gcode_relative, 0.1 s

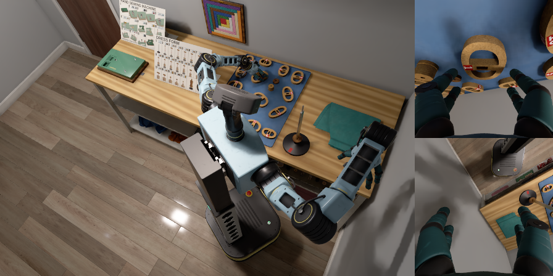R 333 -341 491, 0 0 -100, 0 100 0, 112, tips 19 -66 131, 19 66 131, -19 66 131, -19 -66 131. L 535 553 49, 59 -5 -81, 8 100 0, 87, tips 19 51 131, 19 -52 131, -19 -51 131, -19 52 131. Base. Camera -192 -544 1504, 13 51 -85, 86 -48 -16

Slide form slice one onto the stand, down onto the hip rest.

T2 G91 G1 X-0.6 Y-0.3 Z-3.0 A0.0 B0.0 C0.0 S87.1
